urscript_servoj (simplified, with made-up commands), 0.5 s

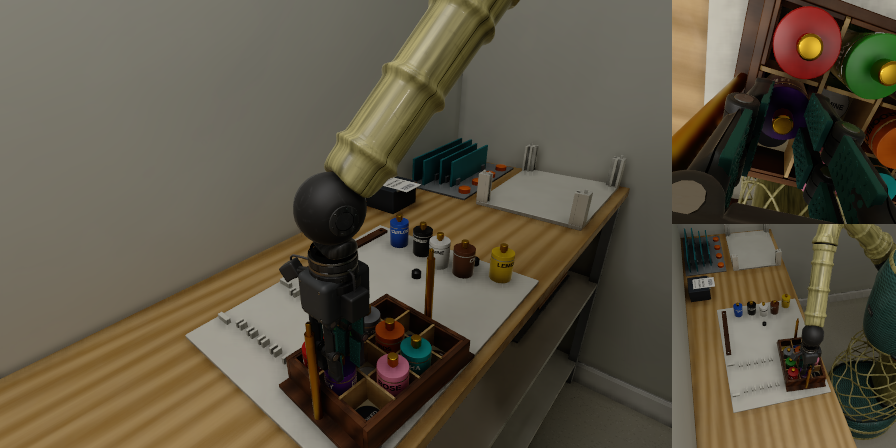R joints 138 -10 49 108 -39 -42 73, 540 223 964, 0 1 -100, 4 -100 -1, 28. Torso joints 624. Base. Camera 186 482 1390, 71 -54 -44, -63 -78 -6
servoj([2.4012, -0.1710, 0.8557, 1.8900, -0.6890, -0.7336, 1.2786])
rq_move(191)
set_torso([0.624])
set_base([0.000, 0.000, 0.0000])

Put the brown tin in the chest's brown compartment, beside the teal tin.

servoj([2.4407, -0.1004, 0.8930, 1.8940, -0.6731, -0.8136, 1.2502])
set_base([0.000, 0.000, 0.0002])
